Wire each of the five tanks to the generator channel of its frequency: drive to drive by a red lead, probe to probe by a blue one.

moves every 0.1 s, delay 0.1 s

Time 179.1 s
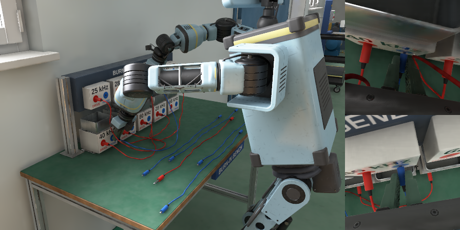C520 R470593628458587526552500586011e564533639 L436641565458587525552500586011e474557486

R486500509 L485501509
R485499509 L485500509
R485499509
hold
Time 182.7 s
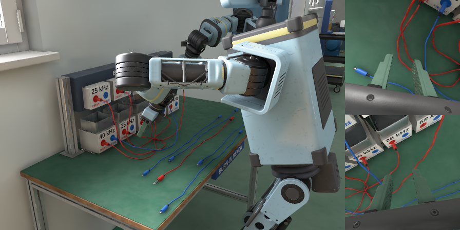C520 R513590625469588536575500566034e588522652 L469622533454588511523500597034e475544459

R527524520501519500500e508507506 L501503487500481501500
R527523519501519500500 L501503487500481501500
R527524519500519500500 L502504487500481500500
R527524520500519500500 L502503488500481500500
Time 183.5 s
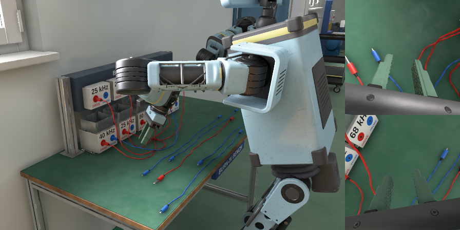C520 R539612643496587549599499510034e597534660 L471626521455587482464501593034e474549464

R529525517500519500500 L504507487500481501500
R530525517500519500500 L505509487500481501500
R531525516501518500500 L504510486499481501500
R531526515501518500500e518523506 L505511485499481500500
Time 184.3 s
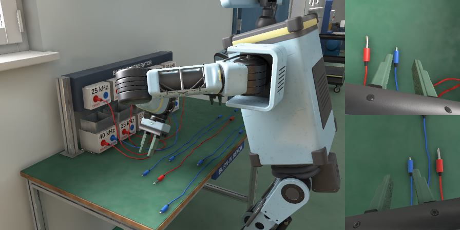C520 R562634656521587545591499459034e609548664 L475634511469587461422500563034e474556464

R511523505501509501500e506519500 L502518495500491500500
R505517502501506501500e502514500 L502515497500495500500
R502512501500503500500 L501511499500497500500
R500506500 L500506500
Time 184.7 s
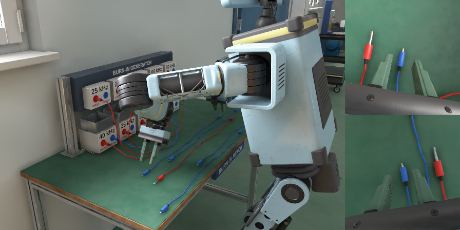C520 R567643658526586543585500448034e611556665 L476642508474587457415500552034e474561465

hold
hold
hold
R501504500500500500488 L499504499500501500487
R501508502 L498508498
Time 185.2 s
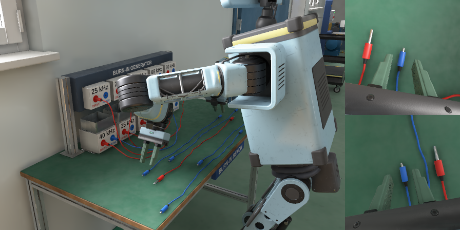C520 R567644658526586543585500448034e611556664 L476642509474587457415500552034e474561466

R501512503 L497512497
R501514503500501500500 L497514497
R501514502 L498514498
R500512500 L500513500
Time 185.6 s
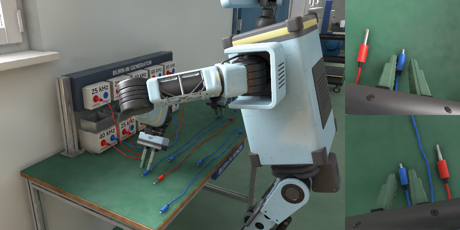C520 R567650659527586543585500447022e610559664 L475648507474587457415500552021e475564466

R500509500 L500510500
R500507500 L500507500
R500504500
hold
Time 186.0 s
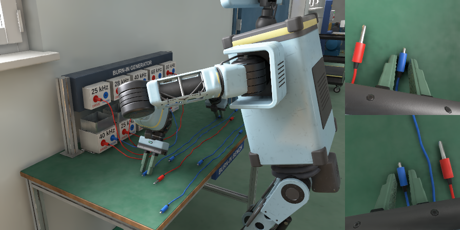C520 R567652659527586543585500447022e609560664 L475651507473586457415500553021e475566466

hold
R500502500499500500478 L500501500500500500479
hold
hold
R501502500500500500500
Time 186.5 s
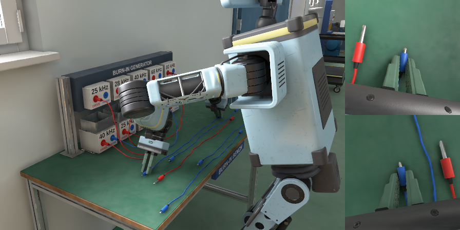C520 R567652659527586543585500447011e609560664 L475651507473586457415499553011e475566466

hold
hold
R500498500500499500500 L499498501
R497493500500498500500 L498494503500501499500
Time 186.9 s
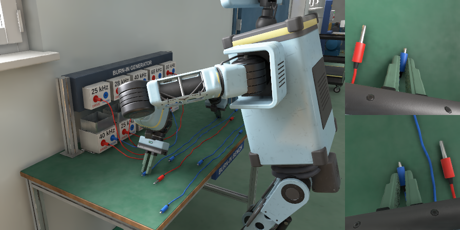C520 R567652659526586543585500447011e609560664 L475651507473586457415500553011e475566466

R493484502500497500500 L495485506500503500500
R489478502500495500500 L493479509500505500500
R486476500500493500500 L493475513500507500500
R485476497500490499500 L494472517500510500500e497481506
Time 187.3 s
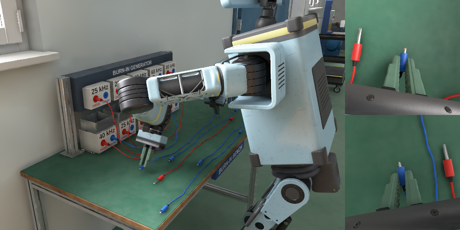C520 R564645660523586545588501452011e609557664 L472644510471587459418500557011e474563467

R483479491500487499500 L496470522501513500500e497480509
R482484487500484500500 L499470524501515500500e498481510
R481488483500482500500 L501471526501517500500
R480489480500481500500e486491497 L502470529501519500500
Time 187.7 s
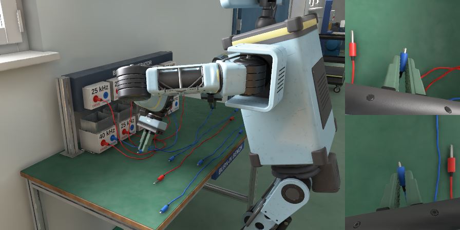C520 R556637656514586549596500472011e607553664 L471632520464587467431499573011e473555470

R481491479499481500500e486492497 L503471530500519500500
R481491480499481500500 L503471530501519500500
R482491480500481500500 L504472529501519500500
R481489479500481500500 L504470530501519500500
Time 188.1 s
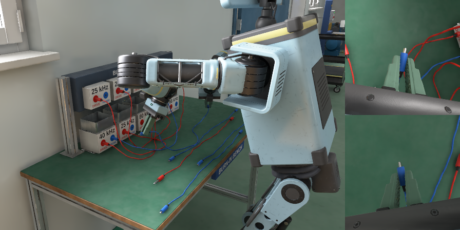C520 R548633647500586550600500500011e601550663 L472619533456587479455498589011e473548475

R481490478500481500500 L504471530501518500500
R480491479500481500500 L503471530501518500500
R480493482499481500500 L503472530501519501500
R479495485499481500500 L503474531501519500500
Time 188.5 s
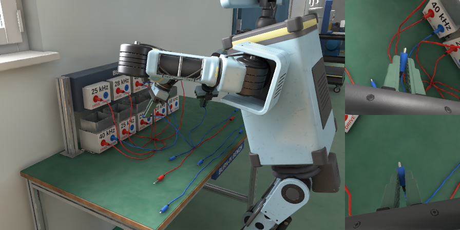C520 R539628637486586548596499529011e596548661 L474606546451587493481497598011e474540480

R478500491500481500500e493494497 L501478533501519500500
R476506499500481500500e495497498 L499482536501519500500
R475512507500481500500e500501500 L497486538501519500500
R475518512499481500500e501505501 L497491539501518500500
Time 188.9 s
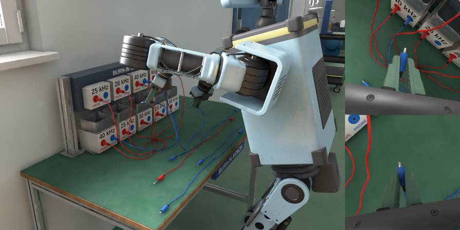C520 R529629635473587542584499554011e592546660 L474597560452587508510496599011e475535485

R472517515499481501500 L496490539502519501500
R473519515500481500500 L496493538501519500500
R472516515500483501500 L492492536501517500500
R473515514500485500500e499514499 L489496533501514500500
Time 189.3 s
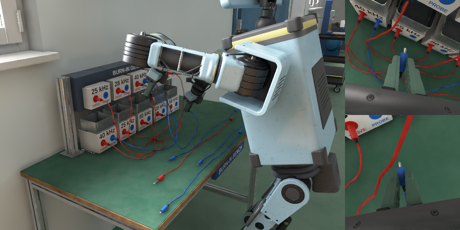C520 R518637641463587533565499576011e592548660 L472593577456587522537495593011e476535491

R475513514500488500500 L487499526501511500500
R478509513500492501500 L485500520501508500500
R485507509499496500500 L488502512501505500500
R490503505500498500500 L491501507
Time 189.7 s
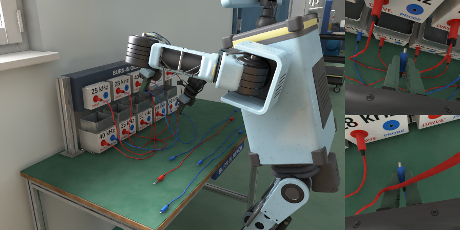C520 R507643647458587526552500585011e589553658 L465593588460587530551494586011e477537496

R495501502 L495500503
hold
hold
hold
hold
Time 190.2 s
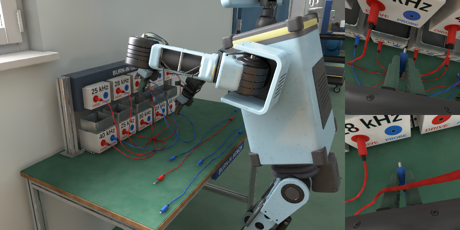C520 R506643648457587526552500586011e589553658 L464593589460586530551494586011e477537497

R497500503 L496500502
R492500505 L492500505
R487500508 L487500509
R484500510 L483499511
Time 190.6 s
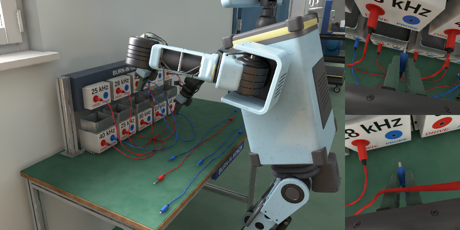C520 R503643649457587526552500586011e588553658 L462592590460586530551494586011e478537498

R483500511 L483499511
R484500510 L485500510
R487500508 L488500508
R490500506 L489500506
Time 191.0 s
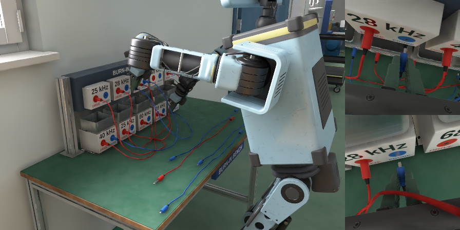C520 R496643654458587526552500586011e583554655 L455592595460586530551494586011e479539502

R491499505 L491500505
R492499505 L492500505
R492500506 L492500505
R490500507 L490500506
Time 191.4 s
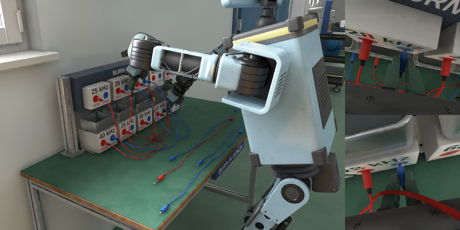C520 R493643655458587526552500586011e581554654 L451592596460587530551494586011e479540504

R488500508 L487500508
R486500509 L485500510
R487500509 L486501510
R486500510 L486500509
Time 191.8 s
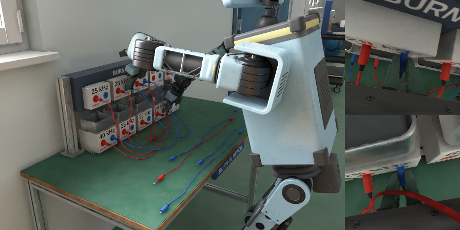C520 R492643656460588525552499585011e579555653 L450592597461588529551494586011e480541507

R486500510 L486500509
L487500509502500503500
R487501509
hold
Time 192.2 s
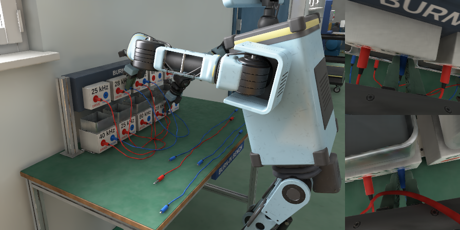C520 R491642657460588525552499585011e578555652 L449593598461588528551495586011e481541508

hold
R493501506 L493498505
R496501503 L496498503
R500501501 L499498501
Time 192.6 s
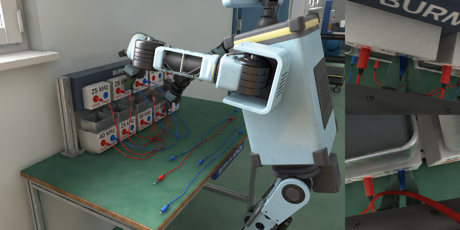C520 R491642657459587526552500585011e578555652 L449593598461587529551495586011e481541508

R502500500 L502498499
R503500499
hold
hold
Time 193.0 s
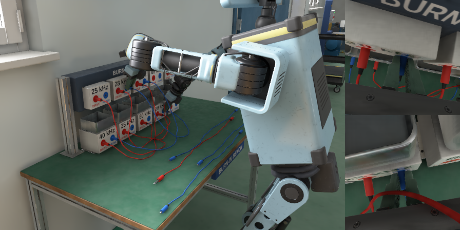C520 R491643657457586526552500586011e579555653 L449593598460586530551494586011e480540506

R503500499500500499515 L502498499500500500515
hold
hold
R500500500
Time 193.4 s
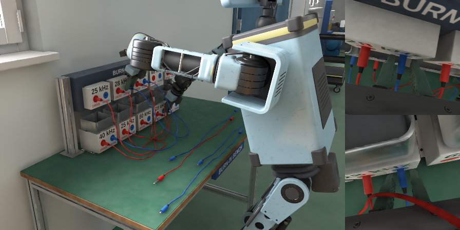C520 R492642657458587526552499586026e580555653 L450592598459586530551494586026e480540505

hold
R500500500 L500500500
R501498499 L501498500
R504495498 L504495498
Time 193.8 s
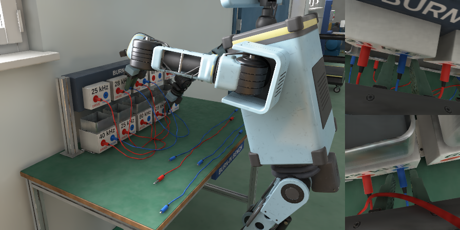C520 R492642656458587526552499586026e580555654 L450592598460586530551494586026e480540505

R506492496 L506492495
R510487494 L509487492
R515484491e512485507 L513484490
R520481489 L517483488e498485486
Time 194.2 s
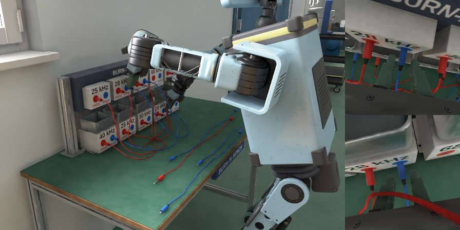C520 R496637654457587526552499586026e584551656 L454587595459586530551494586026e479537502

R526481488 L520484485e498485485
R531481486499500499500 L522485481499500499500e498486484
R536482483 L524488479e498488483
R540483482499500498500 L526490477498500499500
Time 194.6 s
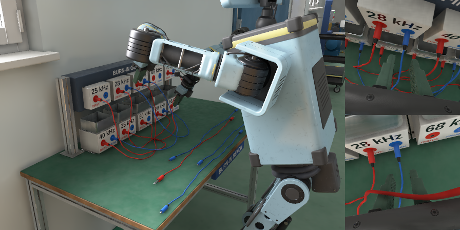C520 R507630649458587525552500586026e591546659 L462581588460587530551494586026e478532497

R543483482 L526492475498500499500
R540485484499500498500 L524493477498500499500
R533488486 L521495481498500499500
R524492490 L514496487498500499500
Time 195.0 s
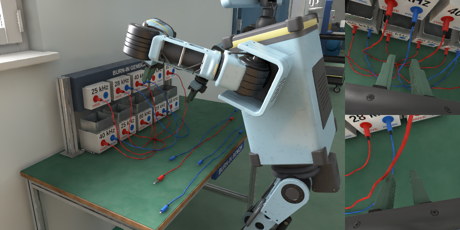C520 R524623641460588525552500586026e605542663 L473578578461588528551496586026e478528489

R515495494499500499500 L509498492
R507497498 L504499496
hold
hold
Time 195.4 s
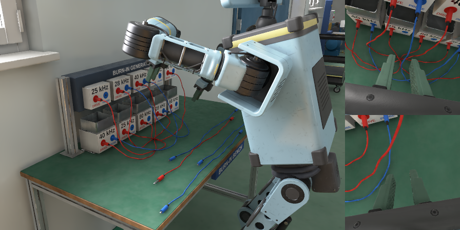C520 R530621639460589524552500586026e611541664 L476577575461588527551497586026e478526487

hold
B500499500
B499494500
B499486500
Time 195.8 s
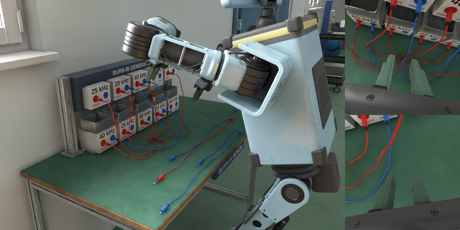C520 R530621639461589524552500586026e611541664 L476577575462588527552497586026e478526487

B499478501
R501501502 B498472501
B498469501
B498470501
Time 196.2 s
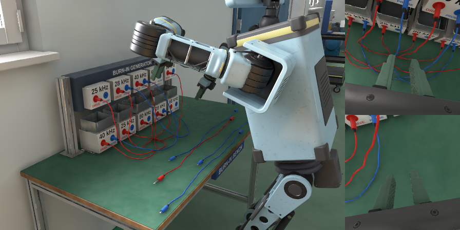C520 R535621647461589524551500586026e615541671 L482577584462588526551497586026e483526494

B498473501
B499478500
B499485500
hold
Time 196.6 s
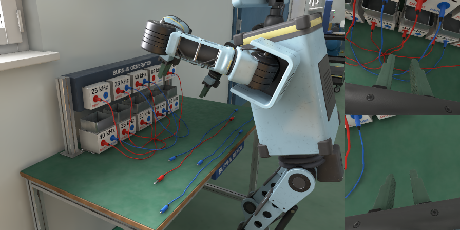C520 R542621657460589524551500586026e622541681 L489577593461588526551497586026e490526503

hold
hold
hold
hold
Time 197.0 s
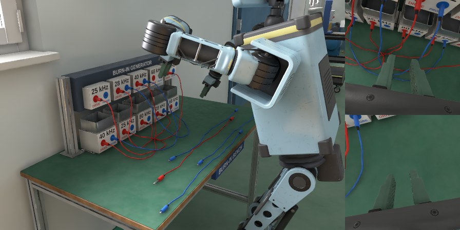C520 R542621656460589524551500586026e623541682 L489577592461588526551497586026e491526504

hold
hold
hold
hold
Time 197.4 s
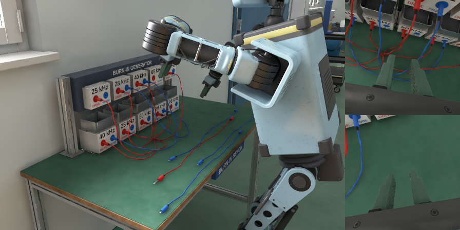C520 R542621657460589524551500586026e623541682 L489577593461588526551497586026e491526504

hold
R502500502500502500508 L500502498500498500508
R504501503500505500500 L500505495500496500500
R507501505500509500500 L501509492500494500500
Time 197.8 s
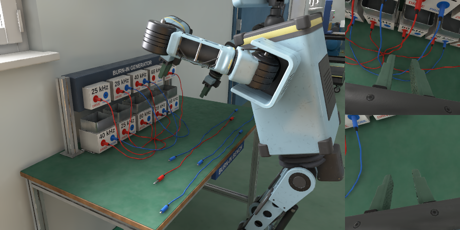C520 R542621657461589525553500585034e623541682 L489578592461588526550497587032e491526504

R510501508501512500500 L501512489500491500500
R513502511501515500500 L501515485499488501500
R516503512500517500500 L501517483499486501500
R517503512500518500500 L502518483500486500500
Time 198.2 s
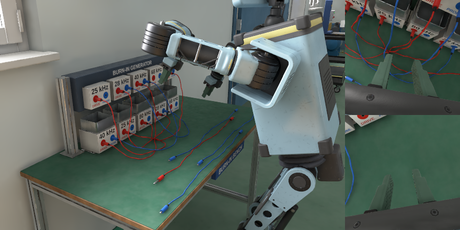C520 R547622661466589532568499573034e624542682 L489583587457588519536498593034e490528504

R516502512501518500500 L502518482500486500500
R516502512501519500500 L502519482499486500500
R516502511501519500500 L502519482499486500500
R516503511501518500500e501500500 L502518482499485500500
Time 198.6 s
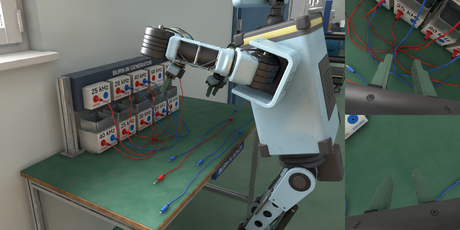C520 R554623666476588541586499551034e627544683 L490592579454588509516498599034e489530504

R517503511501518500500 L502518483499485501500
R517502512500518499500 L502518483499486501500
R517503511500518499500 L502519482500486500500
R516502511501519500500 L502518482500486500500
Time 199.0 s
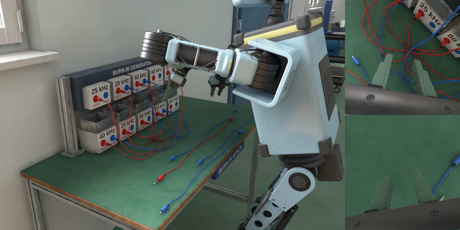C520 R562624671489588546596499526034e628545683 L491599572452588498494499600034e489534504

R517503511501519500500 L502519482499486500500
R517502511501518500500 L502518482499486500500
R517503510500518500500 L503518482499485500500
R517503510500518500500 L504518482500485501500e499508500
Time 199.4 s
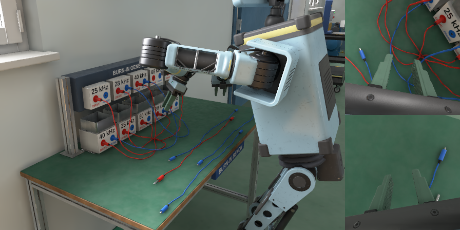C520 R569625676502588548600499499034e630547683 L492607564454588487473499596034e488539503

R517504510501518500500 L504519482500486501500
R518505510501518500500 L504518482499486500500
R518507509501519500500e503502500 L505519480499486500500
R519508509500519499500e503502500 L506519480500486500500
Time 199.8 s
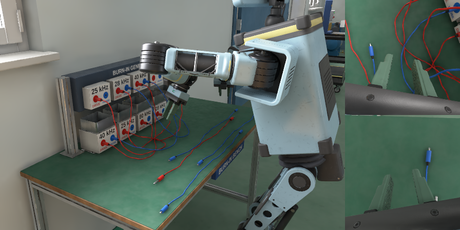C520 R578628680517587546595499468034e633548683 L494617555458587476450500587034e487545502

R519509509500518500500e506503500 L506520480500486500500
R519509509501518500500 L506520480499486500500
R519509508501518500500 L507519481499486500500
R519509508500518500500 L507519481499486500500
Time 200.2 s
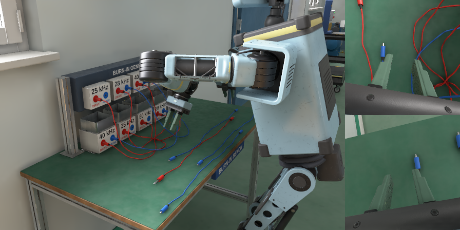C520 R585631684527587541584499446034e635549683 L497624547463587468435500576034e486549500

R519509508500518500500 L507520481499486501500
R517512507501517500500 L506522483500486501500
R514515506501515500500 L505523485500487500500
R510517505500513500500 L504523489500490500500
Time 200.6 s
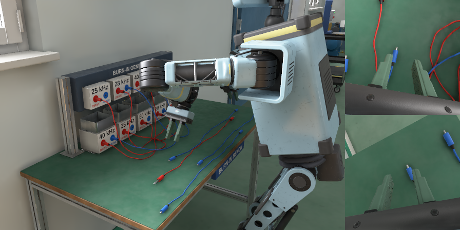C520 R593636687537587533567500426034e639552683 L499633540470587460420500560034e486556498

R506517503500510500500 L503521494500493500500
R503514501500506500500 L501516497500496500500
R501510500500503500500 L501511499500498500500
R500506499 L500505500500499500500
